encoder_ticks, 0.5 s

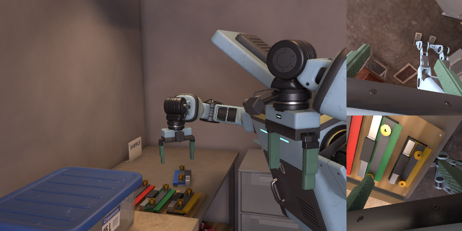R joints 98 75 -64 126 -84 103 134, 368 -355 184, -1 0 -100, -99 -13 1, 110. L joints 169 73 -108 119 -56 115 -129, 311 368 364, 0 1 -100, 0 -100 -1, 110. Torso joints 455. Base. Camera 653 941 589, -20 -96 -17, -98 21 -3
3162,2905,1321,3485,1090,3224,3569,110,3966,2883,819,3407,1410,3353,579,110,455,0,0,2048

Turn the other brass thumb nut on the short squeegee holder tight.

3169,2894,1326,3469,1092,3236,3564,110,3967,2883,819,3407,1410,3353,579,110,455,0,0,2048
